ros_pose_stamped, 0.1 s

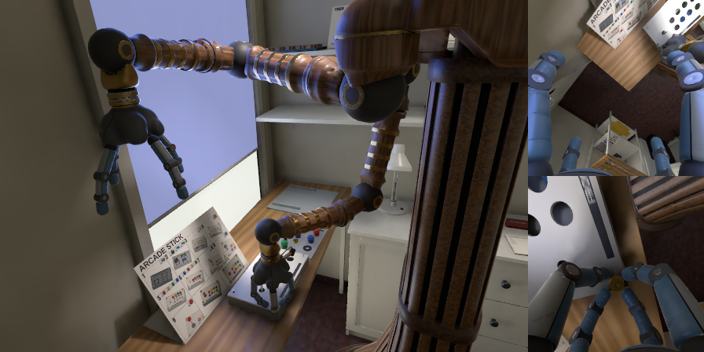R 363 226 919, 0 0 -100, -49 87 0, 34, tips 0 -27 179, 27 0 179, 0 27 179, -27 0 179. L 526 488 1449, 0 0 -100, 0 -100 0, 195, tips 0 110 179, 110 0 179, 0 -110 179, -110 0 179. Base. Camera -27 914 1722, 45 -80 -39, -88 -47 -7
right_pose: {position: {x: 0.3632, y: 0.2261, z: 0.9189}, orientation: {x: 0.255, y: -0.967, z: 0.001, w: 0.001}}
right_gripper: {position: 0.0342}
right_thumb: {thumb_x: 0.0000, thumb_y: -0.0267, thumb_z: 0.1789}
right_index: {index_x: 0.0267, index_y: 0.0001, index_z: 0.1788}
right_middle: {middle_x: 0.0002, middle_y: 0.0271, middle_z: 0.1793}
right_ring: {ring_x: -0.0268, ring_y: 0.0002, ring_z: 0.1791}
left_pose: {position: {x: 0.5260, y: 0.4880, z: 1.4492}, orientation: {x: 1.000, y: 0.000, z: -0.001, w: 0.000}}
left_gripper: {position: 0.1954}
left_thumb: {thumb_x: 0.0000, thumb_y: 0.1098, thumb_z: 0.1788}
left_index: {index_x: 0.1099, index_y: 0.0000, index_z: 0.1788}
left_middle: {middle_x: 0.0000, middle_y: -0.1099, middle_z: 0.1788}
left_ring: {ring_x: -0.1099, ring_y: 0.0000, ring_z: 0.1788}
base: {forward: 0.0000, left: 0.0000, turn_left: 0.000}

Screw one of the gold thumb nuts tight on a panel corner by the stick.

right_pose: {position: {x: 0.3632, y: 0.2263, z: 0.9190}, orientation: {x: 0.449, y: -0.894, z: 0.001, w: 0.001}}
right_gripper: {position: 0.0341}
right_thumb: {thumb_x: 0.0000, thumb_y: -0.0259, thumb_z: 0.1789}
right_index: {index_x: 0.0270, index_y: 0.0003, index_z: 0.1788}
right_middle: {middle_x: -0.0002, middle_y: 0.0266, middle_z: 0.1793}
right_ring: {ring_x: -0.0270, ring_y: 0.0003, ring_z: 0.1792}
left_pose: {position: {x: 0.5260, y: 0.4879, z: 1.4492}, orientation: {x: 1.000, y: 0.000, z: 0.000, w: -0.001}}
